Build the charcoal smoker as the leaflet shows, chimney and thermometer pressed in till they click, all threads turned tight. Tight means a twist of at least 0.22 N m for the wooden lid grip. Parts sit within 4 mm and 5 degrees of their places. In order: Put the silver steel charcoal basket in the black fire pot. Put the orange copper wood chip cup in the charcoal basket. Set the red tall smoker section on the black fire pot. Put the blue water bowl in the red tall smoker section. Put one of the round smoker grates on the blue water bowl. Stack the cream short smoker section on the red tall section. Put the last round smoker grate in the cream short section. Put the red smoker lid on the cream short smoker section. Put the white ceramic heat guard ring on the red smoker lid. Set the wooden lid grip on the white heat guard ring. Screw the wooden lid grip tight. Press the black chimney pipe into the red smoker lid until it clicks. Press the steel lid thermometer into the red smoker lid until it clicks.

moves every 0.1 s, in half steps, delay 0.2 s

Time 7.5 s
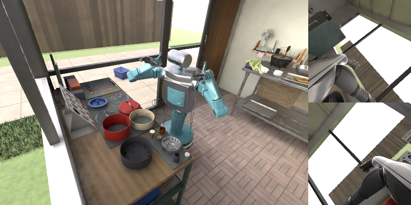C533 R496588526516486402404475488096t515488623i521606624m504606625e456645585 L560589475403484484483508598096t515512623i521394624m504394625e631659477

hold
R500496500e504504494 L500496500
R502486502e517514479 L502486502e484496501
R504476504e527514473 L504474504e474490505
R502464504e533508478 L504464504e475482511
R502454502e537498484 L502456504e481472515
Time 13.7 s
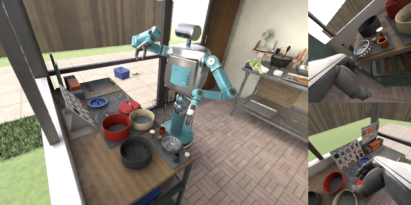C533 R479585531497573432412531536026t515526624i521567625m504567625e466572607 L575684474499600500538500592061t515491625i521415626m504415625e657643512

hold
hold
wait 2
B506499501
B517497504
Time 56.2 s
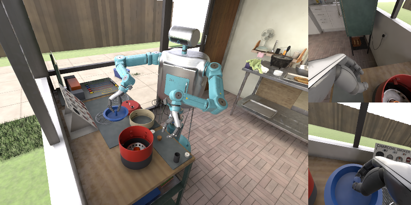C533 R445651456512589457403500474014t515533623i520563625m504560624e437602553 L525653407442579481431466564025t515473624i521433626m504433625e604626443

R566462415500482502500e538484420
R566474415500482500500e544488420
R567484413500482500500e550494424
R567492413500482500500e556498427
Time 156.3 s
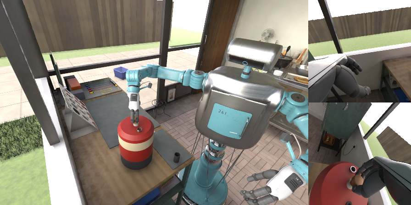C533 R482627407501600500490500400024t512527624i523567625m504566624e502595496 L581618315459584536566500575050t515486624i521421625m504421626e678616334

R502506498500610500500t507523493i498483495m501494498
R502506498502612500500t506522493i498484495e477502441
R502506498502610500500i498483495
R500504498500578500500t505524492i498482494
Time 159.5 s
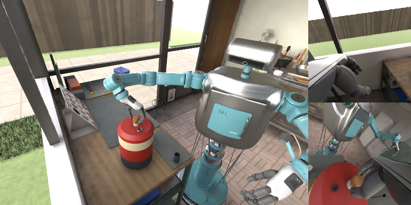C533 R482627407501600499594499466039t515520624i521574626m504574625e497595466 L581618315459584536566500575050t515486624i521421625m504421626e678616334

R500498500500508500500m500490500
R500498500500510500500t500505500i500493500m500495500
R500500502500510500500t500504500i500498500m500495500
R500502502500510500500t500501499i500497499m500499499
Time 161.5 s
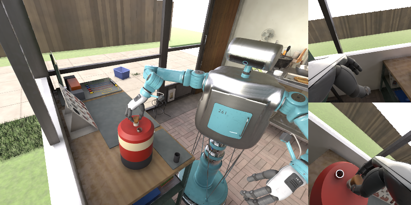C533 R482627406501600499405501469025t515526624i521567626m503566625e500595488 L581618315459584536566500575050t515486624i521421625m504421626e678616334

Rt504529490i498479493
hold
Rt502518495i499487496m501494498
R500502500502496498500t500503500i501498500m500499500
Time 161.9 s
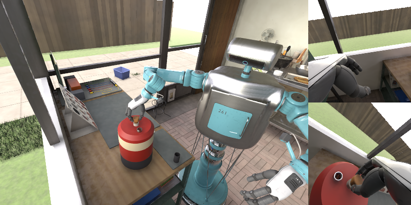C533 R482627406500600499403500476025t515526624i521567626m504565625e499595485 L581619315459584536566500575050t515486624i521421625m504421626e678616334

R500500500502478498500t500499500i501501500m500501500
R500500500502442500500t500499500i500501500m500502500
R502500502500414500500t500499500i500502500m500502500
R500498502498404500500t500498500i500502500m500502500
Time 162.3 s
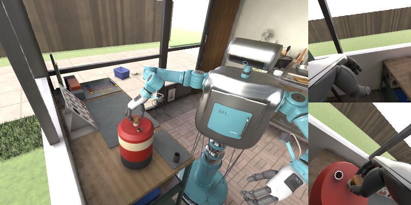C533 R482627406501600500405501470028t515525625i522568626m503566625e499595486 L581619315459584536566500575050t515486624i521421625m504421626e678616334

R500498502498402500500t500495500i500505500m500506500
R500500500498400500500i499505499
R498500500498400500500t500498500i499503500m501504500
R496498500498402500500i499500500
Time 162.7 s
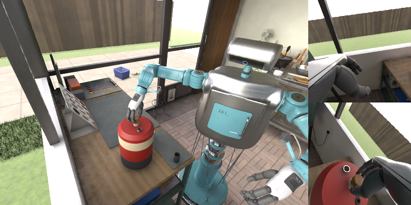C533 R483627407501600501451501413036t515521625i522573626m503572626e503594498 L581618315459584536566500575050t515486624i521421625m504421626e678616334

R498498500498402500500
R500500500498402500500
R500500498498400500500e478504431
R498502498500400500500
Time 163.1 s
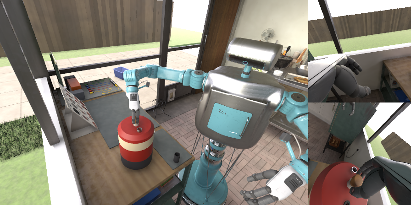C533 R482627407501600500520500402039t515520624i521574626m504574626e502595495 L581618315459584536566500575050t515486624i521421625m504421626e678616334

R498500498500400502500
R500500500500402502500
R502500500500416502500
R500500500502452500500
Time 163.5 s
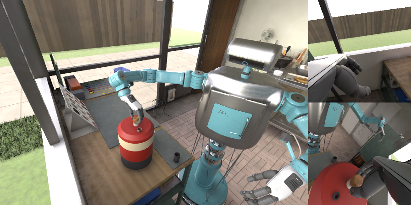C533 R482627407501600499574499433039t515520624i521574626m504574626e498596478 L581619315459584536566500575050t515486624i521421625m504421626e678616334

hold
hold
hold
R500500500500504502500t500502500i500497500m500498500
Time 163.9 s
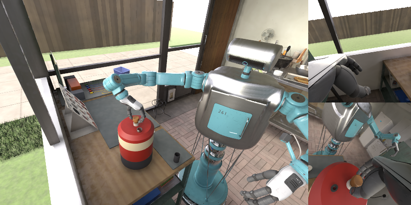C533 R482627407502600499594498466039t515520624i521574626m504574626e497596466 L581618315459584536566500575050t515486624i521421625m504421626e678616334

R502500500500508502500t500505500i500494500m500494500
R500500502500510500500t500505500i500494500
R500502502500510500500t500505500i500494500m500494500e499492514
R500502500500512500500t500505500i500498500m500494500e499494514
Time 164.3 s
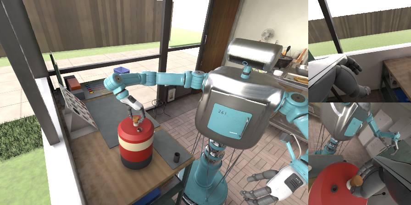C533 R482627407501600500593499462032t515523625i521570626m504570626e497596467 L581619315459584536566500575050t515486624i521421625m504421626e678616334

R500504500500518500500t500507498i500493498m500498499
R498506500500550500500t502522493i499484495m500494497
R498506502502588500500t504535486i499477491m500490495
R500504502500608500500t505537484i499475490m500489495
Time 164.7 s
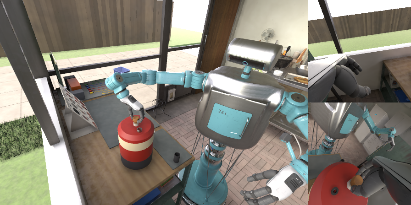C533 R482627407501600500589499455028t515525625i521568626m504567626e497595471 L581618315459584536566500575050t515486624i521421625m504421626e678616334

R500504500500612500500i499474490m501488495
R498504500500610498500
R500504500500608498500t505534486i497476491m501489496
R500504500500608500500t505532487i497478492m500490496
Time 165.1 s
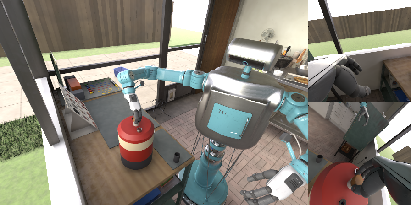C533 R482628407500600501529501404024t514527624i523567625m504567625e500595490 L581618315459584536566500575050t515486624i521421625m504421626e678616334

R500504502500608500500t505528490i498480493m500491497
R500504502500610500500t505526491i500482494m500492497
R500504500500612500500t505524491
R498504500502612500500t504524492i499482494m500493497e477502441
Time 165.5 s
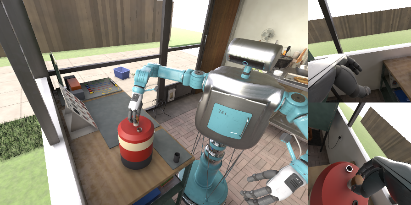C533 R483628407501600500454501411025t515527624i521567625m504567625e504594499 L581619315459584536566500575050t515486624i521421625m504421626e678616334

R498504500502610500500t504523492
R500502500502576502500t504527490i498480493m501492497
R500502500500534502500t504529489
Rt504530489i499479493m501491497
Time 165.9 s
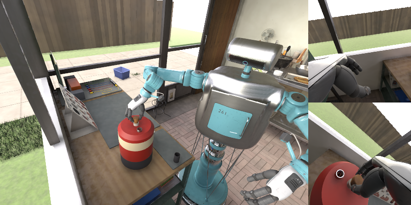C533 R483628407501600500408501462025t515527624i522567625m504566624e500595488 L581618315459584536566500575050t515486624i521421625m504421626e678616334

Rt505531488i499478492
hold
Rt503519494i498487496m500494498
R500500500502494500500t500503500i500498500m500499500
R500500500502478500500t500499500i500501500m500501500
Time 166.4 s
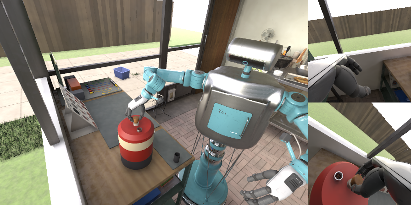C533 R483628407500600499403500476025t515527624i522567625m504567625e499595485 L581618315459584536566500575050t515486624i521421625m504421626e678616334

R500498500500444498500t500499500i500501500m500502500
R500498502500416498500t500499500i500502500m500502500
R500498502498404500500t500498500i500502500m500502500
R500498502498400500500t500494500i500505500m500505500
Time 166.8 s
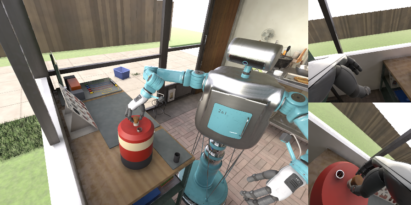C533 R483628406501600501409501458029t515524624i522569626m504569625e500595489 L581619315459584536566500575050t515486624i521421625m504421626e678616334

R500498500498400500500t500495500i500505500
R498498500496402500500t500497500i499503500
R498500500496402500500i499500500
R498500500498400500500
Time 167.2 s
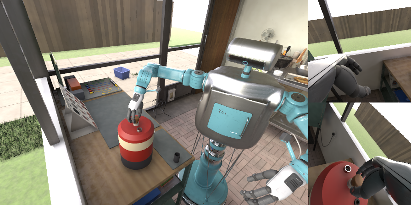C533 R483628407501600501459501409039t515520624i522574626m504573625e503594499 L581618315459584536566500575050t515486624i521421625m504421626e678616334

R498500500500400500500
R498498498498402500500e478502431
R500500498498402500500
R500498500500400502500
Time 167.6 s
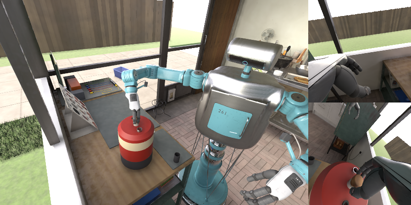C533 R482627407501600500529500404040t515519624i521574626m504574625e501595492 L581618315459584536566500575050t515486624i521421625m504421626e678616334

R500502500500400502500
R500500498500416500500
R500500500502454500500
hold
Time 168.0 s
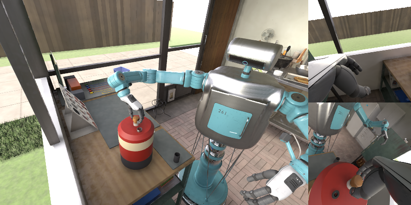C533 R482627407501600499585499447040t515519624i521574626m504574625e497596473 L581618315459584536566500575050t515486624i521421625m504421626e678616334

R500500502502498502500
hold
Rt500502500i500497500m500499500
R500502498500504500500t500507500i500494500m500493500
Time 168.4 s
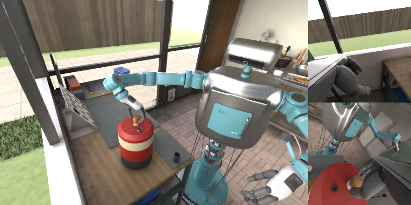C533 R482627407501600499594499466040t515519624i521574626m504574625e497596467 L581618315459584536566500575050t515486624i521421625m504421626e678616334

R500502500500508500500t500510500i500494500m500490500e499496510
R498502500500510500500t500504500i500494500m500495500e499492512
R500500500500510500500t500499500i500498500e499496512
R500502500500510500500t501511497i500491497m500497498
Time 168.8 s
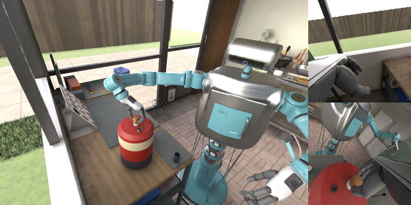C533 R482627407501600500593499463029t515524624i521569626m504568625e497595467 L581619315459584536566500575050t515486624i521421625m504421626e678616334

R500504500500512500500t503527491i499482494m501492497
R498504500500544500500t505539484i499474490m501488495
R500504500502584500500
R500504500502606500500i498474490m500488496
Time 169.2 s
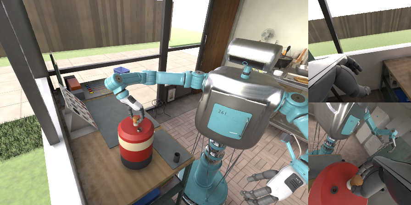C533 R482628407501600500590499456026t515526624i521567625m504566624e497595470 L581618315459584536566500575050t515486624i521421625m504421626e678616334

R500504500500610500500
R500506500500610500500t506535485i499476491m500489496
R500506500500610500500t505533487i501477492m501491497
R500506500500608500500t504529489i500480493m501493497
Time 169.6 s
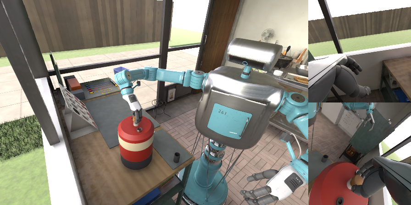C533 R482628407500600501542500409024t515526624i519567625m503565624e500595488 L581618315459584536566500575050t515486624i521421625m504421626e678616334

R502506500500606500500t504526491i498482494m501493498
R502506498500608500500t505524492i497483495m501494498
R502506498500610500500t505523493i498484495
R500506498500612500500t505522493m501494498
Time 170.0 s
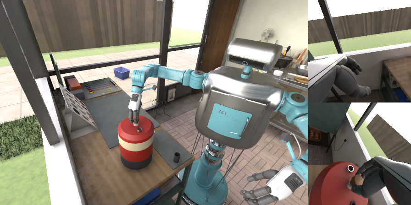C533 R482628407500600501466501406024t514527624i522567625m504565624e503594499 L581618315459584536566500575050t515486624i521421625m504421626e678616334

R500506498500612500500i499484495e474498425
R500504498500586500500t505523493
R500504498502542500500t505526491i498482494m500493497
R500504498502512500500t506528490i498481493
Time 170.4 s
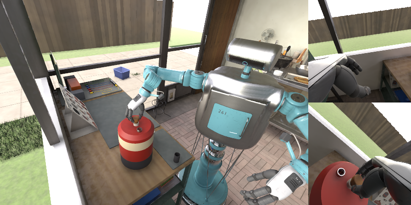C533 R482628407501600499409501459025t514526624i522567625m504565625e500595489 L581618315459584536566500575050t515486624i521421625m504421626e678616333

Ri499480493
Rt505529489m501493497
Rt504522494i499485496m501495499
R500502498500494500500t501506499i499496499m500499500
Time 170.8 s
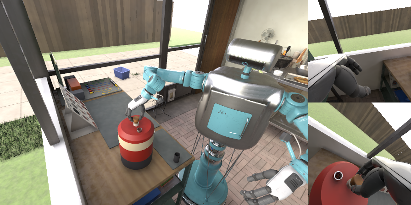C533 R482628406500600499403500476025t515526624i521567625m503565624e499594484 L581618315459584536566500575050t515486624i521421625m504421626e678616333

R500500498500482500500t500499500i499501500m500501500
R500500500500450498500t500499500i499501500m500501500
R500500500500420498500t500499500i499502500m500502500
R500500502500404500500t499498500i500502500m500502500
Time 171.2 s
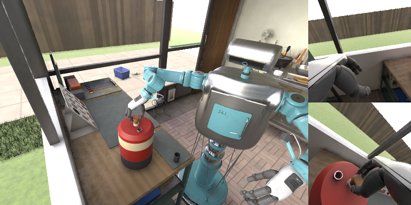C533 R482628406500600499404500471027t515525624i522568626m503566625e499594486 L581618315459584536566500575050t515486624i521421625m504421626e678616333

R500498502498402500500t499495500i500505500m500506500
R500498500498402500500i500505500m500506500
R498498500498402500500t500497500
R498500500498402500500i500500499
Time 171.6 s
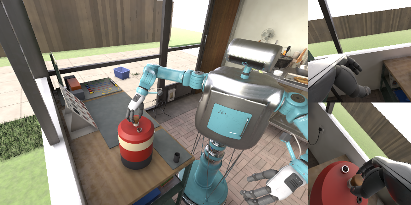C533 R483628407501600501433501425032t515523624i521571626m503569625e503595497 L581618315459584536566500575050t515486624i521421625m504421626e678616333

R498500500498400500500t501500500i500499500m501500500
R498500500498400500500
R500500500498400500500e479502435
R500500500498402500500
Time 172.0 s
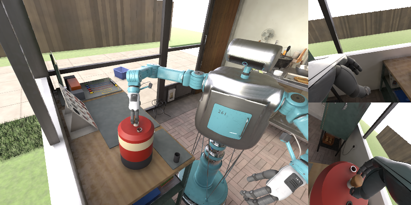C533 R482628407501600500507500400040t515519624i521574625m504574625e502595495 L581618315459584536566500575050t515486624i521421625m504421626e678616333

R500500500500402502500
R500502498500400502500
R500500498500410500500e493494404
R500500500502446500500
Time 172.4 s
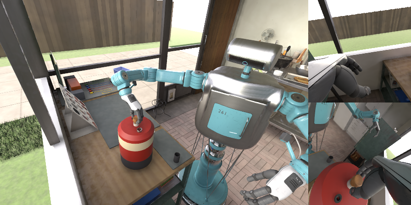C533 R482628407501600499571499430040t515519624i521574626m504574625e498596480 L581618315459584536566500575050t515486624i521421625m504421626e678616334

R500500502502480502500
R500500502
hold
Ri500499500
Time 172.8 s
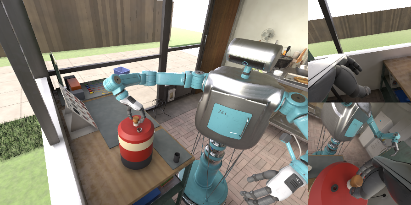C533 R482628406502600499594498465040t515519624i521574626m504574625e497595467 L581619315459584536566500575050t515486624i521421625m504421626e678616334

R500500500500502500500t500506500i500494500m500495500
R498500500500506500500t500510500m500490500
R498500500500510500500t500505500i500494500m500496500
R500500500500510500500t500504500i500499500m500499500
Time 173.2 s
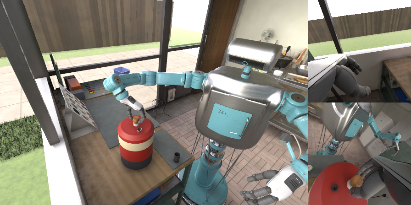C533 R482628407501600500594499465037t515521624i521572626m504572625e497595467 L581619315459584536566500575050t515486624i521421625m504421626e678616334

R500500500500510500500t500508498i500493498m500498499
R498502500500512500500t502522493i499484495m500492497
R500504500500536500500t503527490i499480493m500490496
R500504500502576500500i499481494m500491497
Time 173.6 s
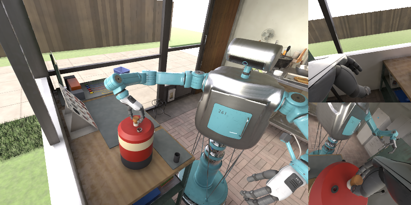C533 R482627407501600500591499459028t515526625i521569626m504568625e497595469 L581618315459584536566500575050t515486624i521421625m504421626e678616334

R500504502502602500500t503527491i499481494
R500504502500610500500t504530489i499478493m501490497
R500504500500610500500t505534486i499476491m501489496
R500506500500610500500t505537484i499474490m501488496
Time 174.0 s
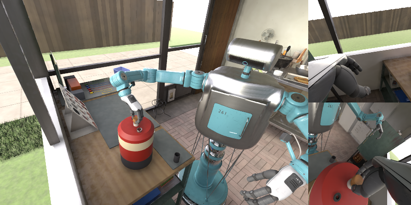C533 R482628407501600500570500429025t515527624i521568625m504567624e498596482 L581618315459584536566500575050t515486624i521421625m504421626e678616334

R500506500500606500500t505535485i498475491
R500504500500604500500i497476491m500489496
R500506500500604498500t506531487i497478492m500490496
R498506500500608498500t506529489i498479493m500491497
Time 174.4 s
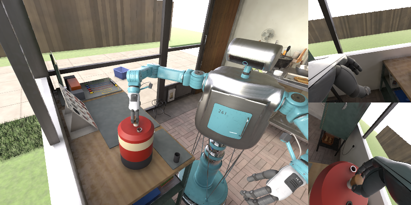C533 R482628407500600500489500401024t513528624i523567625m504566625e503595497 L581618315459584536566500575050t515486624i521421625m504421626e678616334

R498506500502610500500t506527490i498480494m501491497
R498506500502612500500i498481494e476500429
R498504500502596500500t504526491i499481494m501492498
R498504500502556502500t504525492m501493498
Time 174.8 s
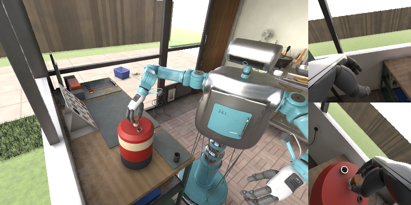C533 R483628406501600499423501436025t515527624i522568625m503566624e502595494 L581618315459584536566500575050t515486624i521421625m504421626e678616334

Rt504524492i499482495
Rt504524492i498484495m500494498
Rt504523493
Rt503520494i498486496m500495498
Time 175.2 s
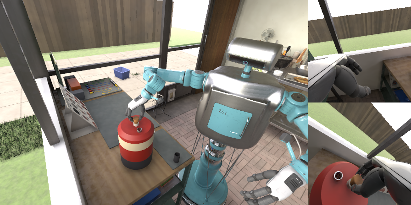C533 R482628406500600499403500476025t515527624i522567625m504566625e499595485 L581619315459584536566500575050t515486624i521421625m504421626e678616334

R498502500502498498500t501508498i500494498m501498499
R498502500502490498500t500499500i501500500m501500500
R500500500500460500500i501501500m501501500
R500500500500426500500t500499500i500502500m500502500
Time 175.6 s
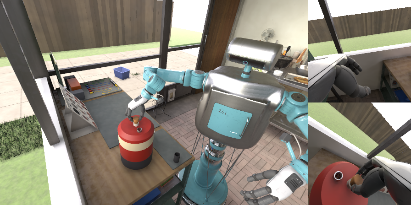C533 R482628406501600499403500475026t516526624i521568625m504566625e499595484 L581618315459584536566500575050t515486624i521421625m504421626e678616334

R500500502500408500500t500499500i500502500m500502500
R500498502500402500500t500496500i500504500m500504500
R500498500498402500500t499495500i500505500m500507500
R498500500498402500500i499504500m500505500
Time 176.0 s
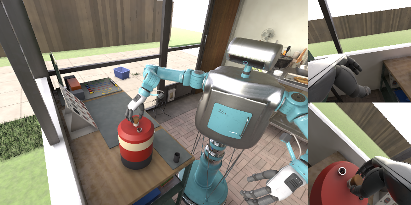C533 R482628406501600500423501436031t516524624i522570625m504568625e502594494 L581618315459584536566500575050t515486624i521421625m504421626e678616334

R498500502498402500500t500499500i499501500m500502500
R498498500498400500500
R498500500498400500500
R498500498498400500500e477506437
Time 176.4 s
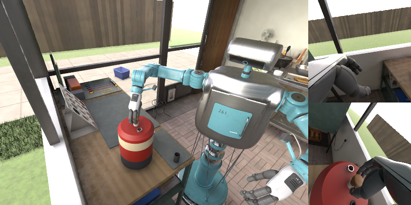C533 R482628407501600500484501401040t515519624i521575626m504574625e503594498 L581618315459584536566500575050t515486624i521421625m504421626e678616334

R500500498500402500500
R500498498500402502500
R500500500500400500500
R500502500500404500500e491492399
